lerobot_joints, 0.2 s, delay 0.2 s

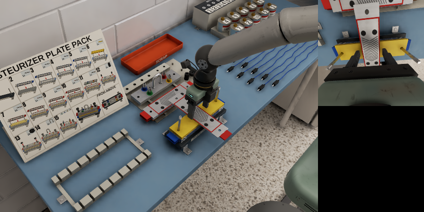R joints -46 30 -24 108 17 46 13, 478 219 958, 0 0 -100, -1 -100 0, 68. Torso joints 548. Base. Camera 95 825 1724, 47 -50 -73, -70 -71 4
{"j1.pos": -45.8, "j2.pos": 30.5, "j3.pos": -24.5, "j4.pos": 107.6, "j5.pos": 17.1, "j6.pos": 45.7, "j7.pos": 12.7, "grip.pos": 61, "t1.pos": 547.7, "forward.pos": 0.0, "left.pos": 0.0, "turn_left.pos": 0.0}

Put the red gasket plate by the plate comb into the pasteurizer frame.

{"j1.pos": -44.9, "j2.pos": 31.8, "j3.pos": -23.4, "j4.pos": 108.0, "j5.pos": 18.0, "j6.pos": 44.2, "j7.pos": 11.4, "grip.pos": 61, "t1.pos": 547.7, "forward.pos": 0.0, "left.pos": -0.2, "turn_left.pos": 0.0}
